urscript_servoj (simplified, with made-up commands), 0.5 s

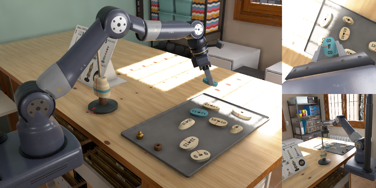R joints 13 58 39 -13 66 38, 722 -200 165, 24 -27 -93, -73 -68 1, 44. Torso joints 589. Base. Camera -228 -888 647, 58 69 -43, 76 -65 -3
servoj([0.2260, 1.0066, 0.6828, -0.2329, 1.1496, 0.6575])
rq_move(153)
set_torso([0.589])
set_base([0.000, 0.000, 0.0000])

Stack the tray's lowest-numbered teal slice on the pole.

servoj([0.1712, 0.7052, 0.9934, 0.0358, 1.2601, -0.2119])
rq_move(171)
set_base([0.000, 0.000, -0.0005])
